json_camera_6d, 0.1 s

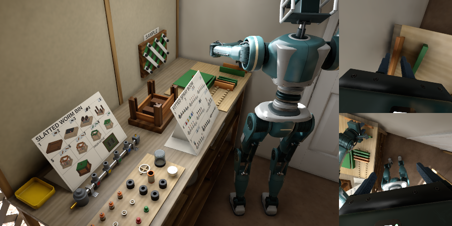R 750 -576 1614, 1 80 59, 100 0 -1, 110. L 556 -376 2020, 24 48 84, -44 83 -35, 30. Base. Camera 1835, -1 -80 -59
{"right": {"position": [0.750, -0.576, 1.614], "rotation": [0.007, -0.594, 0.804, 1.000, -0.005, -0.012], "gripper": 0.110}, "left": {"position": [0.556, -0.376, 2.020], "rotation": [0.864, 0.289, -0.413, -0.443, 0.826, -0.348], "gripper": 0.030}, "base": [0.000, 0.000, 0.000]}

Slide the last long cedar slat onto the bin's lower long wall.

{"right": {"position": [0.750, -0.576, 1.614], "rotation": [0.007, -0.594, 0.804, 1.000, -0.004, -0.012], "gripper": 0.110}, "left": {"position": [0.556, -0.373, 2.023], "rotation": [0.864, 0.288, -0.412, -0.442, 0.827, -0.348], "gripper": 0.030}, "base": [0.000, 0.000, 0.000]}
